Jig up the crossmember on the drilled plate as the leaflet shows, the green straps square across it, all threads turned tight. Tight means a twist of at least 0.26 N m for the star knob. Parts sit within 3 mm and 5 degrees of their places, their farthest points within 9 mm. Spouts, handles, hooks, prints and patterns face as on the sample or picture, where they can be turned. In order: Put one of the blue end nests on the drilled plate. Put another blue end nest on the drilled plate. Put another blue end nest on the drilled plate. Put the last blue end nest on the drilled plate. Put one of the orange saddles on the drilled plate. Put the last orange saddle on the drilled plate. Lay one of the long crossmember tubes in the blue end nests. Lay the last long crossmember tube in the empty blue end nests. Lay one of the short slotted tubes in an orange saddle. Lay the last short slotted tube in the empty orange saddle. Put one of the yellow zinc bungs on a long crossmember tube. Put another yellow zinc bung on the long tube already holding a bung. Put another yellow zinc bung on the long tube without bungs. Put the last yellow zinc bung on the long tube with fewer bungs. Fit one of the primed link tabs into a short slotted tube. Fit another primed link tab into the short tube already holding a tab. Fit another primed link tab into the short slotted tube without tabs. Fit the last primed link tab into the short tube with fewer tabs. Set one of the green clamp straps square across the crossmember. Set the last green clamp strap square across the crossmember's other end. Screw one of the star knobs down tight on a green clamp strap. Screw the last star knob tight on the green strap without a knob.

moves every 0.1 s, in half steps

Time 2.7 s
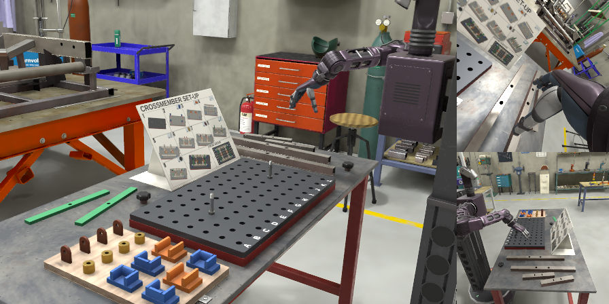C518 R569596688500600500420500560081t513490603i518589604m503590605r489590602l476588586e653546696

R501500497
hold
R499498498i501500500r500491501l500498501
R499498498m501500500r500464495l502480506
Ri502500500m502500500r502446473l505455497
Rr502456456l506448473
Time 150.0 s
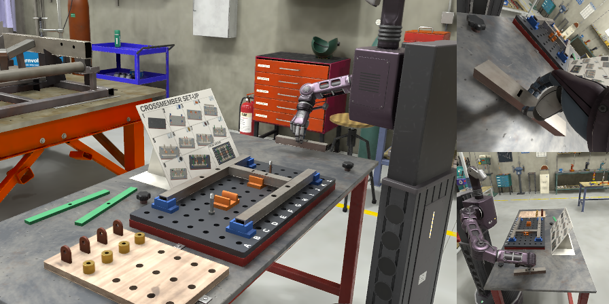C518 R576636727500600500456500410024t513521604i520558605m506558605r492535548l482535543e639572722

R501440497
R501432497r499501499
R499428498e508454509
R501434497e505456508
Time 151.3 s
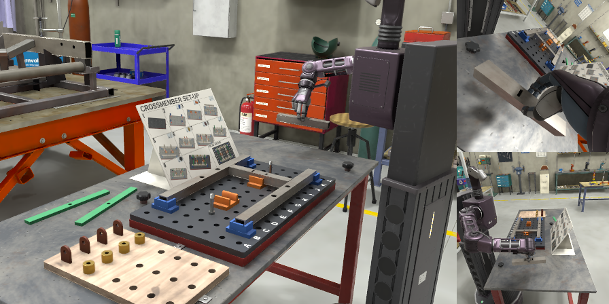C518 R576614727500600500456500410024t513521604i520558605m506558605r491536547l482535543e643556725

B497509500
B494517500
B492523500
B490529499
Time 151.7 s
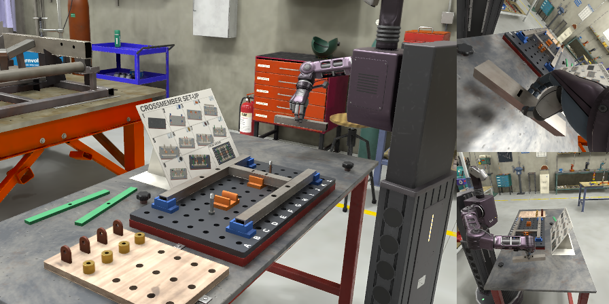C518 R573614722500600500456500410024t513521604i520558605m506558605r491536547l482535543e640556719

B489536499
B487542499
B485546500
B482551500
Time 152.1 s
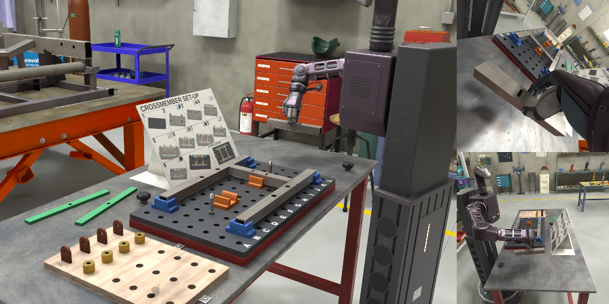C518 R564614706500600500456500410024t513521604i520558605m506558605r491536547l482535543e631556703

R501496494 B481556499
B480560499
B479563499
B478565499
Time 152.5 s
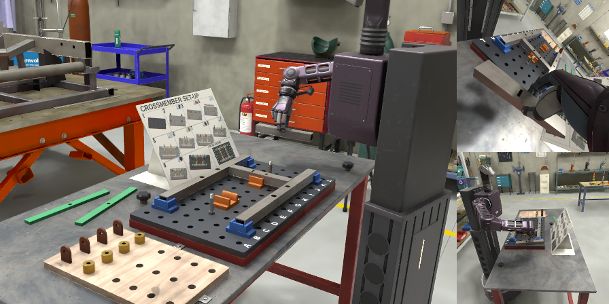C518 R552614682500600500456500410024t513521604i520558605m506558605r491536547l482535543e619556680

B478568499
B477570499
B477571499
B477569499
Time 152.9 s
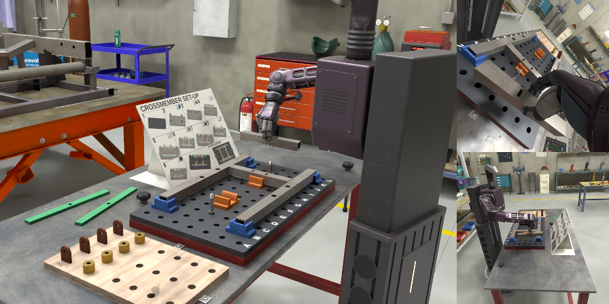C518 R535614652500600500455500411024t513521604i520558605m506558605r491536547l482535543e604556652

B477569499
B478567499
B478565499
B479563499
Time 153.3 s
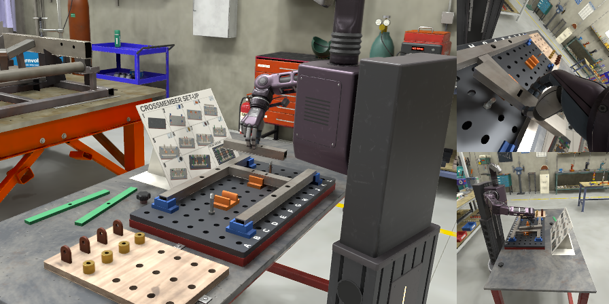C518 R521614626500600500455500411024t513521604i520558605m506558605r491536547l482535543e590556626

B480561499
B481557499
B482552500
B485547500
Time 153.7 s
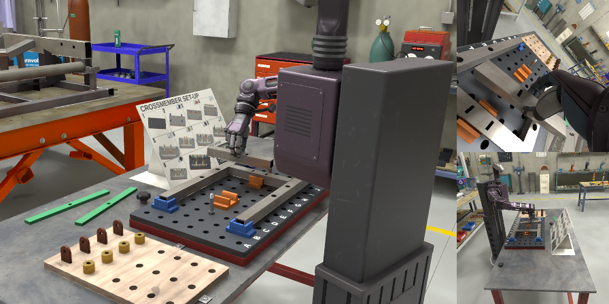C518 R509614604500600500455500411024t513521604i520558605m506558605r491536547l482535543e577556603

B487542499
B488536499
B490530500
B492523500
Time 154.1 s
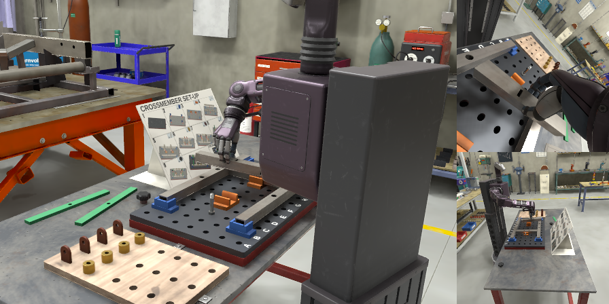C518 R501614590500600500455500411024t513521604i520558605m506558605r491536547l482535543e569556588

B494517500
B496510500
hold
hold
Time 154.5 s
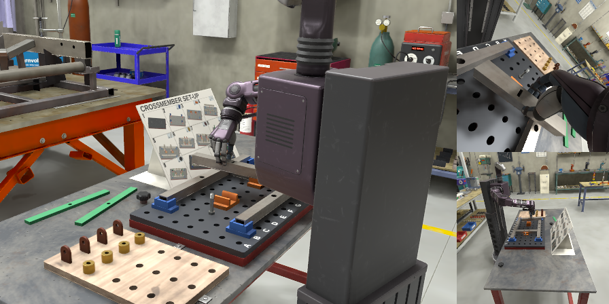C518 R500614587500600500455500411024t513521604i520558605m506558605r491536547l482535543e567556584

R501496497
R499490484501502502500
R499484468501504502500
R500486448504508502500
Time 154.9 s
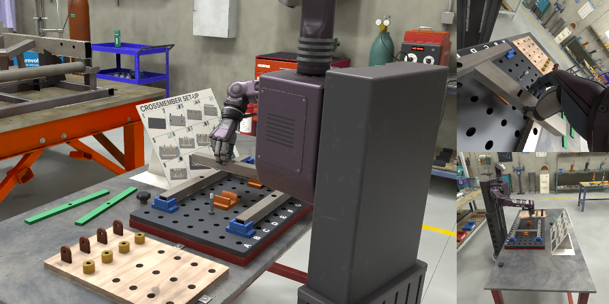C518 R500613584499600501453500412024t513521604i520558605m506558605r491536547l482535543e568556584

R503494437505510504500
R504504434503510505500
R503512441503508505500
R501522457502506503500
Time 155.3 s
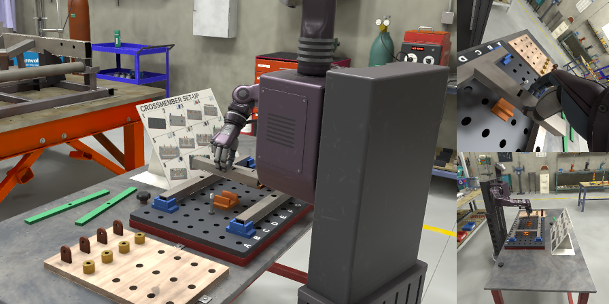C518 R500615572496600504448501415024t513521604i520558605m506558605r491536547l482535543e575556583

R501526471
R500526486
R500520493
R500512496
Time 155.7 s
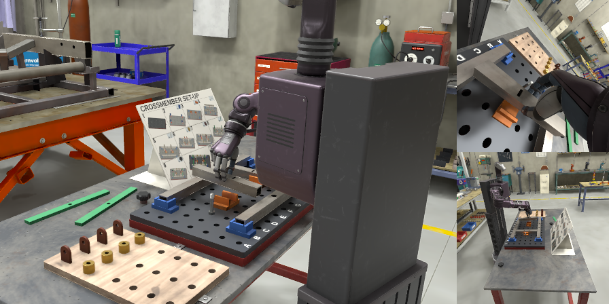C518 R500620570496600504447501415024t513521604i520558605m506558605r491536547l482535543e575558583

R499504498501502502500
R499500498e498492501
R501498497500500500500e498492501
hold
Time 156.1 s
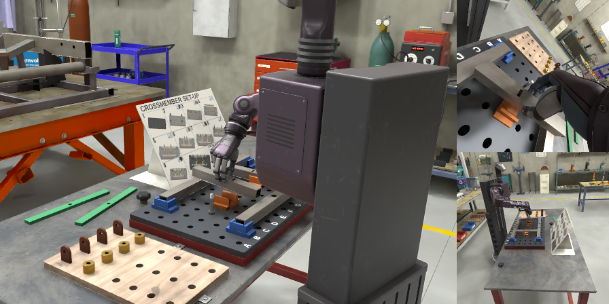C518 R500621570496600504447501415024t513521604i520558605m506558605r491536547l482535543e575558583

hold
hold
hold
hold
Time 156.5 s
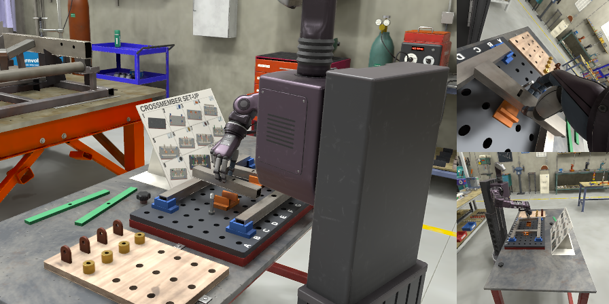C518 R500620570496600504447501415024t513521604i520558605m506558605r491536547l482535543e575558583

hold
R500496496
hold
hold
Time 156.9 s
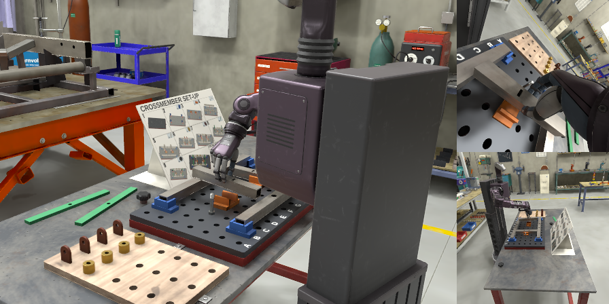C518 R500620570496600504447501415024t513521604i520558605m506558605r491536547l482535543e575558583

hold
R500504500
R501512502503500501500
R503518501
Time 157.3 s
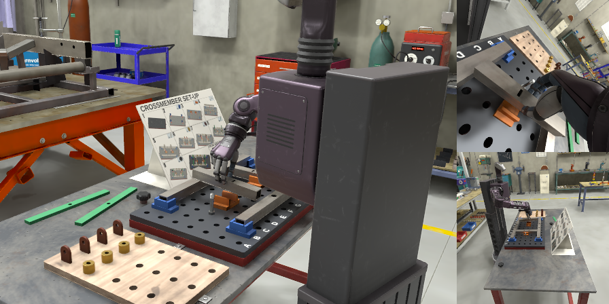C518 R500622570495600505447501415024t513521604i520558605m506558605r491536547l482535543e575558583

R503518498
R504510495
R506504494500500500500
R504504495497500495500
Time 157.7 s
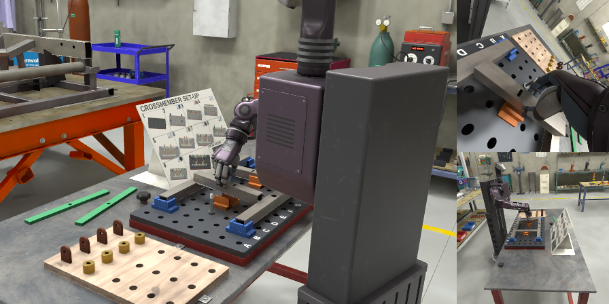C518 R501625570496600505447502415024t513521604i520558605m506558605r491536547l482535543e575560583

R498508497495500492500
R494512499495500492500
R496516500496500493500
R497520499
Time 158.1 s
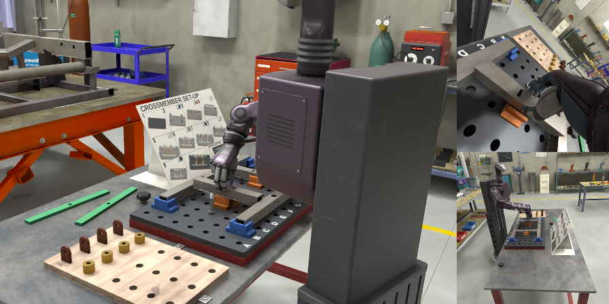C518 R501628570501600501447501415024t513521604i520558605m506558605r491536547l482535543e572561583

R499522498
R501518497
R501510497
hold
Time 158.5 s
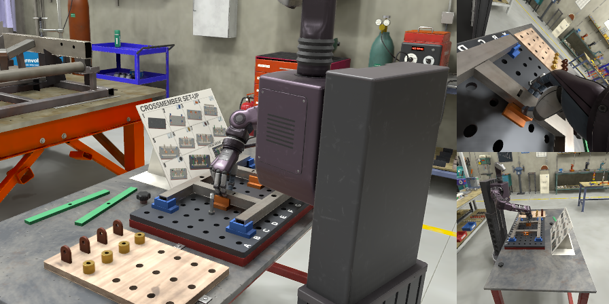C518 R501632570501600501447501415024t513521604i520558605m506558605r491536547l482535543e571563583

hold
hold
R499500498
R499504498
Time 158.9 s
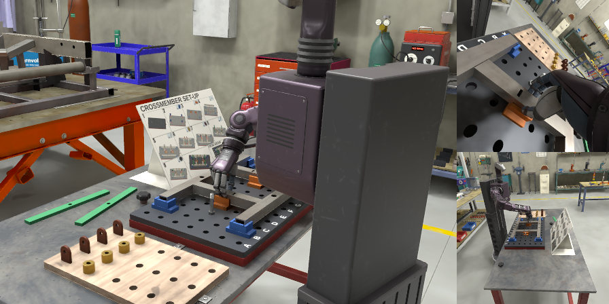C518 R501632570501600501447501415024t513521604i520558605m506558605r491536547l482535543e571563583

hold
R501506497t500515496i500493498m499493498
Rt500505499i500498499m500498499
Rt500499500i500501500m500501500
Rt500497500i500504500m500504500
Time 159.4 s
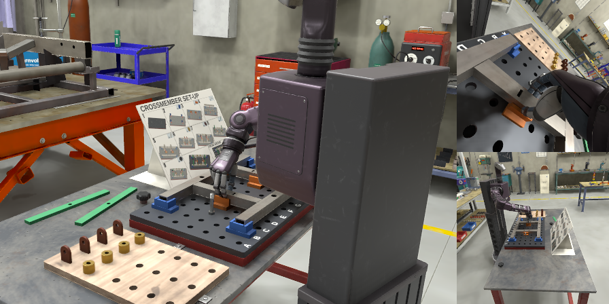C518 R501632570501600501447501415026t513520604i520558605m506558605r491536547l482535543e571564583

Rt500495500i500506500m500506500
Rt500495500i500507501m500507501r500500503l500500502
Rt500495500i500507501m500506501r500499503l500499503
Ri500506501m500506501r500498506l501498505
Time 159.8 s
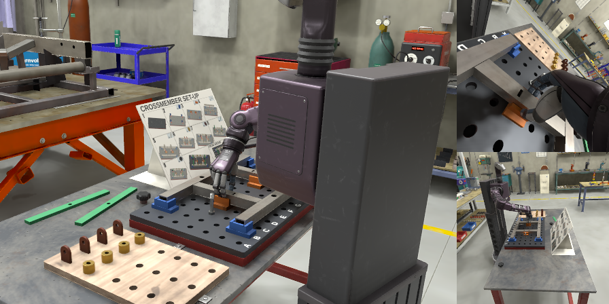C518 R501632570501600501447501415035t513515604i520561605m505562605r491535549l482535544e571564583

R499502498t500501500i500505501m500503501
R498484497r500499504l500499503
R493462493i500500501
R472448470i500497500m500499500l500500501e482472504
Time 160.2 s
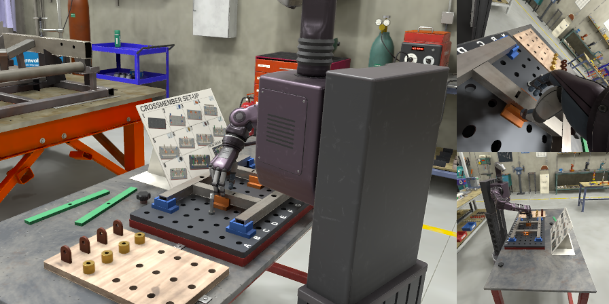C518 R501630570501600501447501415038t513515604i520566606m505565606r491534554l482533548e571562583

R444448445m500498499r500500501l501500501e458470505
R423464426i500498499e433484502
R413480418m500498500e421492498
R412492416498500501500l500500501e415498492
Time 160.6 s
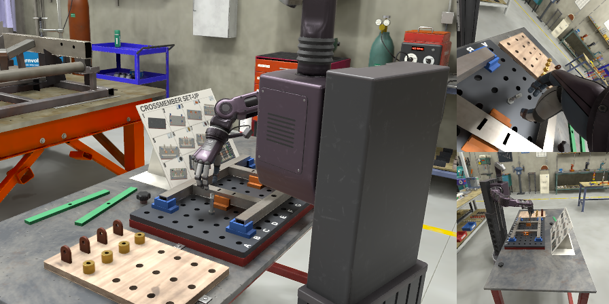C518 R487621557501600501447501415035t513516604i520563605m505563605r491534555l482533549e559558583

R414498415e409498486
R414500415e405498479
R413500413
R411500414
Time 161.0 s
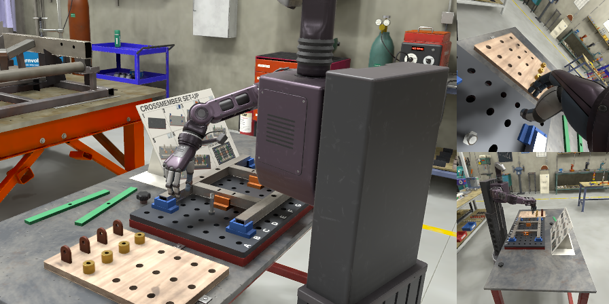C518 R470621541501600500447501415034t513516604i520563605m505562605r491534555l482533550e540558579

R411504414499500503500
R416518418e410514450
R425534425
R442550442
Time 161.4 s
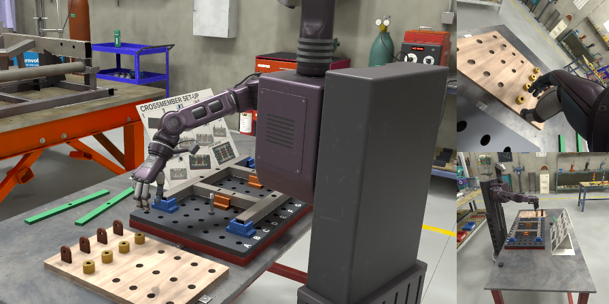C518 R453624525501600500447500415034t513516604i520563605m505562605r491534555l482533550e521561570

R462560462
R482552483t500501500
R496538493
R501522497
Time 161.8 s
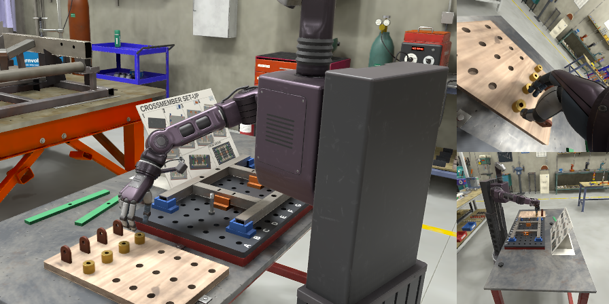C518 R448634520501600500447500415034t513516604i520563605m505562605r491534555l482533550e516569564

R502512499
hold
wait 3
R499500498
hold
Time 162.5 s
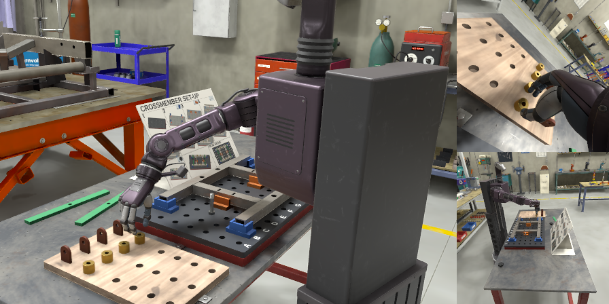C518 R448636521500600500447500415034t513516604i520563605m505562605r491534555l482533550e516570564

hold
hold
R502514499501502502500
R502528499
R502534499
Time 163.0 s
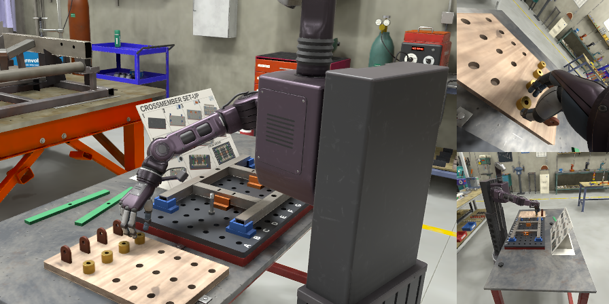C518 R448640521500600500446500416034t513516604i520563605m505562605r491534555l482533550e516572563

R501528497t499504500i500496500m500495500e497514492
R501518497e497506495
R501508497t500504500i500496500m500495500
Rt500504500i500496500m500495500
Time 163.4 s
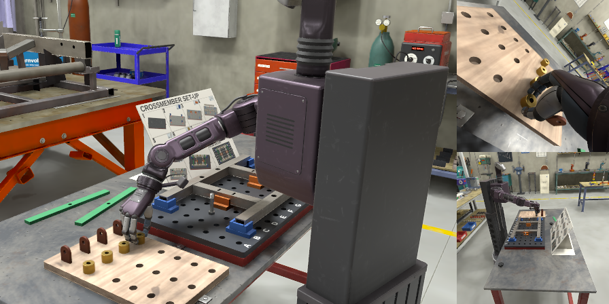C518 R448643521500600500446500416026t512520604i520559605m505557605r491534555l482533550e516574562

R500500500t500504500i500496500m500495500
Rt500504500i500496500m500495500
Rt500499500i500496500m500500499
Rt500501500i499500500m500498499
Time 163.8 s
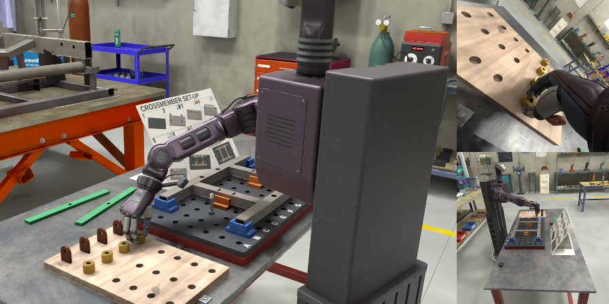C518 R448643521500600500446500416022t512520605i520555605m505554605r491534555l482533550e516574562

R501498497t501508498i499498499m500496498l500500499
R501492497t501514497i499496499m500493498r500500498l501500498
R501484497t501517495i500494498m499492497
R501470497i500493498r500500497l501500498
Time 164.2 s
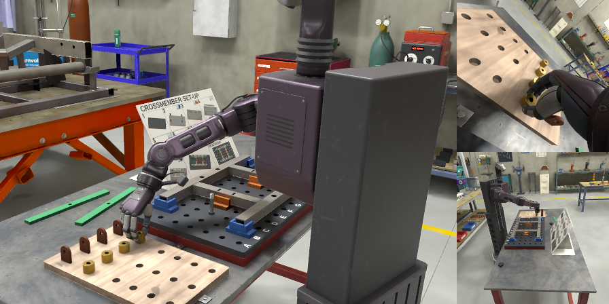C518 R448642521499600500446500416019t513523604i520555605m506553605r491534554l482533549e516573563

R501462497i499492498m499492497l501500498
R500458500t501514496r500500498
R502462499r500500498l500500498
R501474497
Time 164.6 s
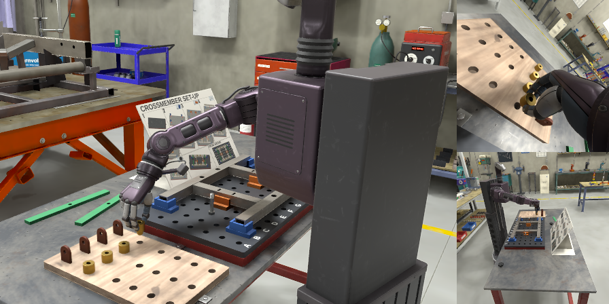C518 R448634521499600500446500416018t513524604i520555605m504553605r492533551l483533546e517568564

Rr500500498l500500498
hold
Rr500501498l500501498
hold
R502488499
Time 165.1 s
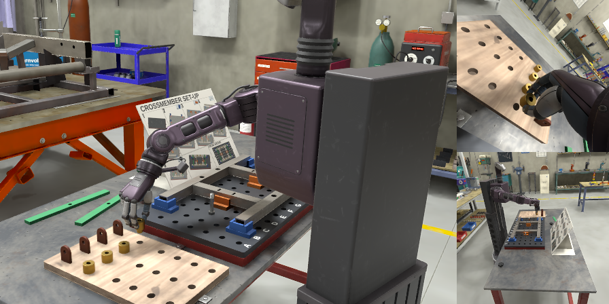C518 R448633521500600500446500416018t513524604i520555605m504553605r492534549l482534544e517568565

R504468500e500474507
R515446509t500514496r500501499l500501499e515458521
R534430521e537448536
R558432537e557454547
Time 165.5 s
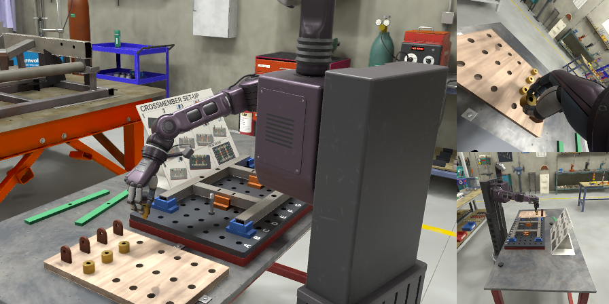C518 R452622524499600500446500416018t512524604i520555605m504553605r492535548l482535543e520561569

R579448547e581462553
R592470556499500498500t501514496r500501499e594476552
R596486560e602488547
R596496560e604496539
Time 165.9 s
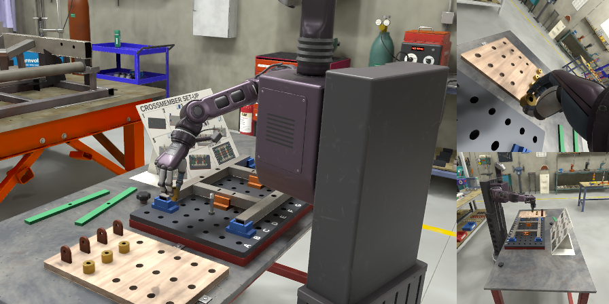C518 R470617535499600500446500416018t512524604i520555605m504553605r492536547l482535543e537555579

R596500560499498498500e606502530
R596500560e606498523
R596500560499500498500e608500515
R595500558499500498500e609502508
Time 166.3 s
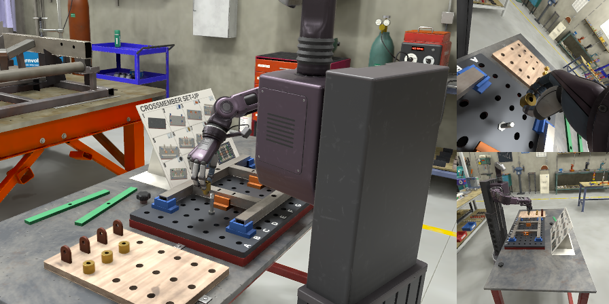C518 R489617548499600499446499416018t512524604i520555605m504553605r492536547l482535543e559555584

R595500561499500498500e606504500
R595500561e602500493
R596500560499500498500e600496487
R596500560
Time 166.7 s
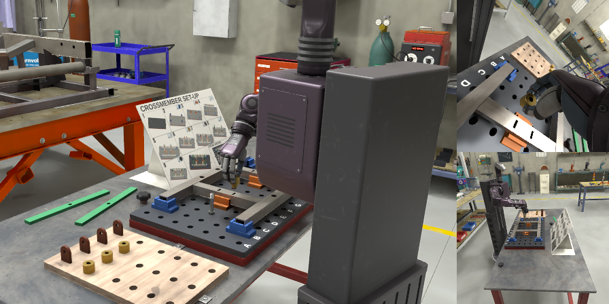C518 R506617558500600498446498416018t512524604i520555605m504553605r492536547l482535543e579555583

R596500560
R595500561499500498500
R595500561
R595502561
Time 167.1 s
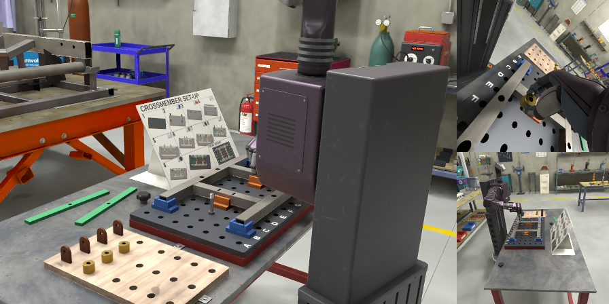C518 R525617571500600498446498416018t512524604i520555605m504553605r492536547l482535543e596555577

R590504557
R581510551501498497500
R567516543
R548520531499500498500
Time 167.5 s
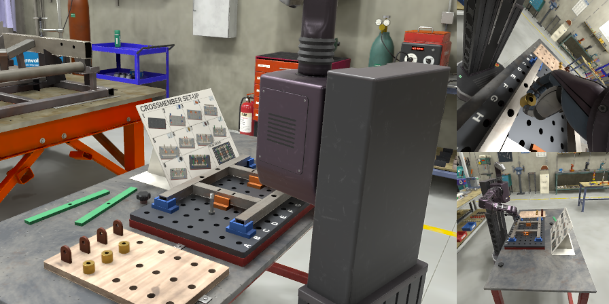C518 R543620582500600497447498416018t512524604i520555605m504553605r492536547l482535543e606556572

R526524519
R510522505
R500514500
hold
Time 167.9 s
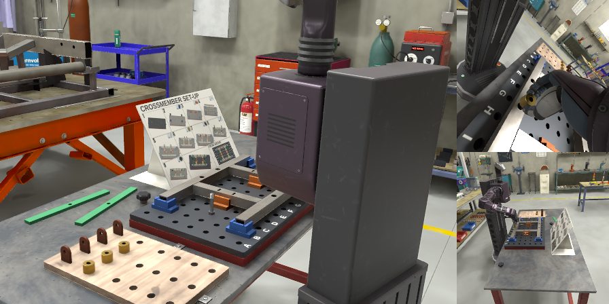C518 R546623584500600497446498416018t512524604i520555605m504553605r492536547l482535543e606556572

Ri498491497
R499500498
hold
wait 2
R500500500
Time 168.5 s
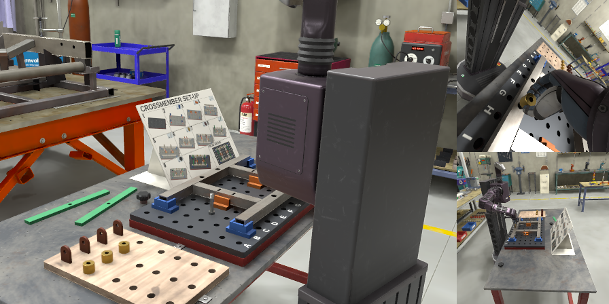C518 R546623584500600497446498416018t512523604i519555605m504552605r492536547l482535543e606557572

R502504503502498499500
R501506502
R500508500
R499512498
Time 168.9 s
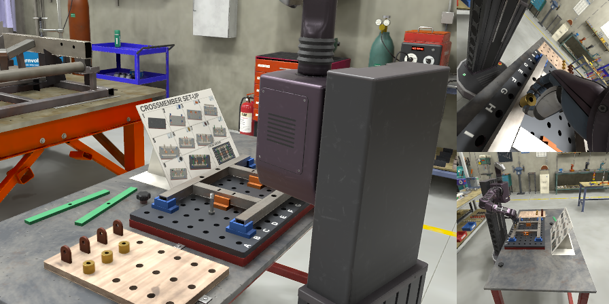C518 R546625585501600498447498415018t512523604i519555605m504552605r492536547l482535543e605557573

R499516498
R499516498e493500504
R500514500e493498504
hold
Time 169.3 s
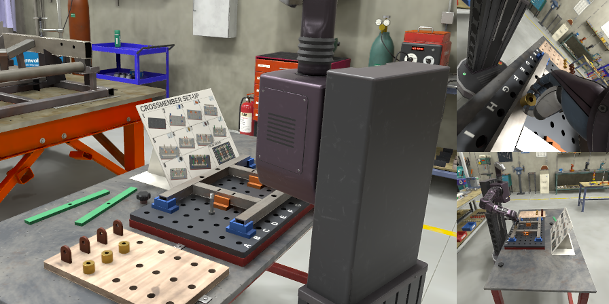C518 R546628585501600497447498415018t512524604i519555605m504553605r492536547l482535543e604557573

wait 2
Rt500507499i500496499m501496499
Rt500499500i500499500m500499500
Rt500498500i500502500m500502500
Rt500496500i499504500m499504500
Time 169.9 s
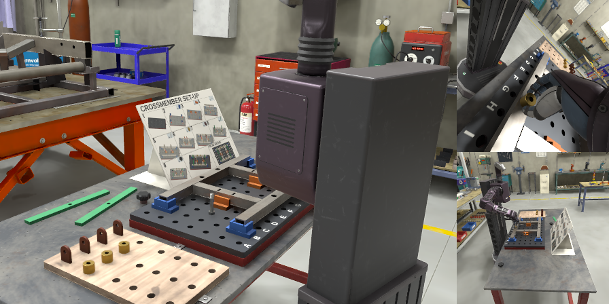C518 R546628585501600498447498415021t512522604i520557605m504554605r492536547l482535543e604557573

Rt500495500i500505500m500508500r500500501l500500501
Ri500505500m501508500r500497503l500499504
R498500497t501498500i501502500m501505500r500498505
Rm501501500r500499503l500499502
